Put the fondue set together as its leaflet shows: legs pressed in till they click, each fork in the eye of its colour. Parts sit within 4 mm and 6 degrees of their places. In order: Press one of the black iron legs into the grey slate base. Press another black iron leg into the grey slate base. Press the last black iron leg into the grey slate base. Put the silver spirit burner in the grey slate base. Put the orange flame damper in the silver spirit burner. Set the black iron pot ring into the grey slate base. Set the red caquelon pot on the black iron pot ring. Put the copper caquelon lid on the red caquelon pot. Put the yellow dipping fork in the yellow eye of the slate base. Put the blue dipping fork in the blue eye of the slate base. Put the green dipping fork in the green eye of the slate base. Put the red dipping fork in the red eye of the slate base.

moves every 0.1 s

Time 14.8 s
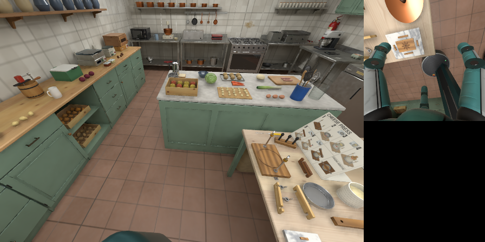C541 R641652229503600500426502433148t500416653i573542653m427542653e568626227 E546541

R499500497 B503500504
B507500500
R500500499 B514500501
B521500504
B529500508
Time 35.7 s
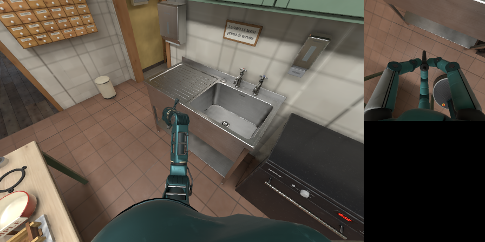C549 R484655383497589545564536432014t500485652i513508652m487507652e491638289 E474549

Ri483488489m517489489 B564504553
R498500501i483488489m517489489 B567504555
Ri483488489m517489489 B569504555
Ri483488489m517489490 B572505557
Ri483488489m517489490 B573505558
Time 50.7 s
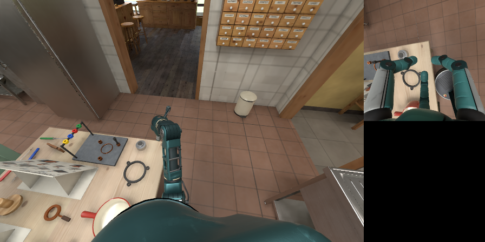C549 R473648360493591542564536432036t500473652i523513652m477513653e488644276 E474549

B442502456
B439503453
B436503451
R501500499 B433503450
B431503448
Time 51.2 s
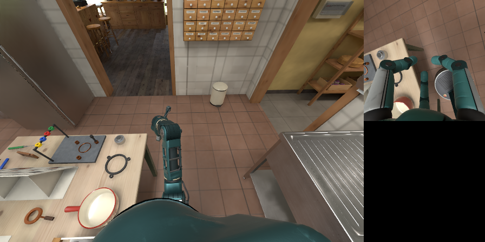C549 R473648360493591542564536432036t500473652i523513652m477513653e488644276 E474549

R500499499 B429504445
B427504444
B426504444
B424504443
B424504442
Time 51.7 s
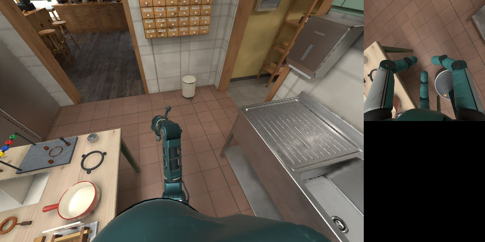C549 R473648360493591542564536432036t500473652i523513652m477513653e487644277 E474549

B423504442
B423505441
B422505440
B423505443
B423504444
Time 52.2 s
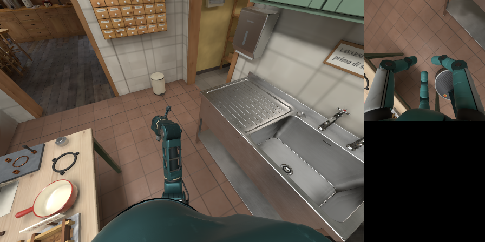C549 R473648360493591542564536432036t500473652i523513652m477513653e487644277 E474549

B424504444
B425504443
B426504443
B429504446
B431504448
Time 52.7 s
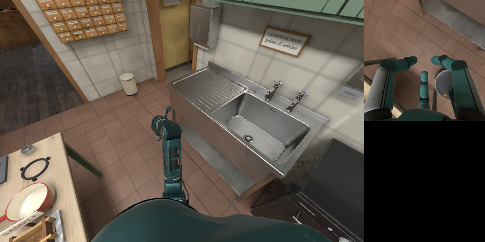C549 R473648361493591542564536432036t500473652i523513652m477513653e487644277 E474549

B432504449
B435504451
B437503453
B440503457
B444503459
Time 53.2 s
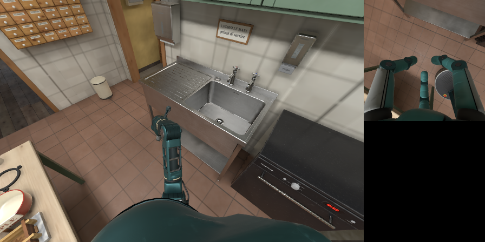C549 R473648361493591542564536432036t500473652i523513652m477513653e488644277 E474549

B447503460
B451502465
B454502468
B458502471
B462502473
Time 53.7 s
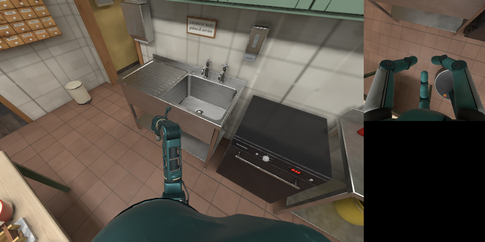C549 R473648361493591542564536432036t500473652i523513652m477513653e489644276 E474549

R499500500 B467501478
B471501482
R497501501 B475501486
R498501501 B479500489
B484500492
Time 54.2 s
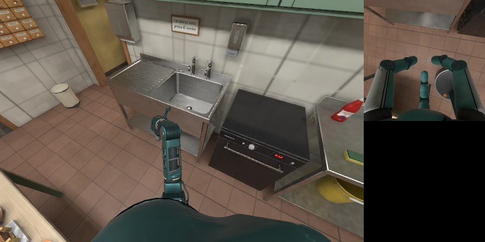C549 R472648360493591542564536432036t500473652i523513652m477513653e490644275 E474549

B489500493
B494500495
B496500499
B492500507
B482500520
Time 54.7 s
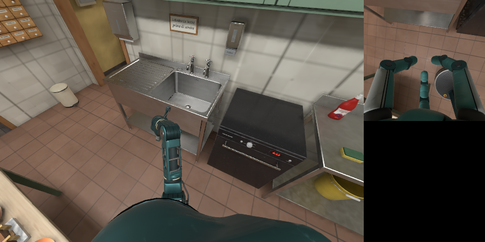C549 R473649360494591542564536432036t500473652i523513652m477513653e491644273 E474549

R500499498 B469499536
R501497495 B458498552
B449497563
R500497496 B442496571
B437495577
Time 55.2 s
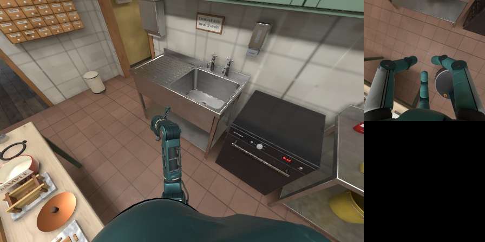C549 R472648360494591542564536432036t500473652i523513652m477513653e491644277 E474549

B433494581
R501501500 B431494582
B432494579
B435494575
B440495569
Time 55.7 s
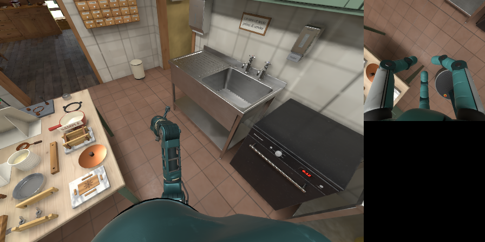C549 R472648361494590542564536432036t500473652i523513652m477513653e490645278 E474549

B447496559
R501501504 B456497548
B466497537
R501501503 B477498524
B488498510
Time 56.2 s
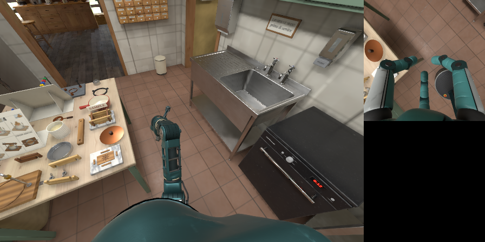C549 R472648361494590542564536432036t500473652i523513652m477513653e490645275 E474549

B498498505
R500502503 B504498513
B507499526
R498501501 B509499540
B512499551
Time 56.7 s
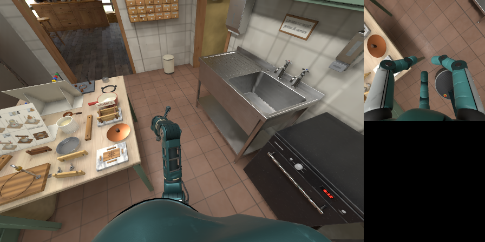C549 R472648360493591542564536432036t500473652i523513652m477513653e491644273 E474549

B514499560
B516500569
R499500501 B518500576
B520500582
R498500500 B520500586
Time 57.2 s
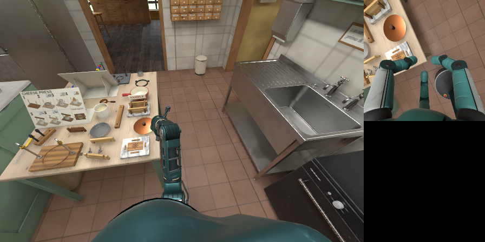C549 R472648360493591542564536432036t500473652i523513652m477513653e492644273 E474549

B520501590
B521501590
B521501588
B520501584
B518501578
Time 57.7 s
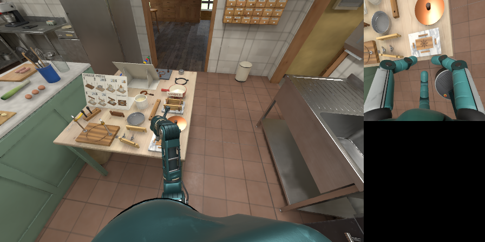C549 R472648360494591542564536432036t500473652i523513652m477513653e492644273 E474549

B516501570
R501500499 B514501561
B512500549
B509500536
B506500524
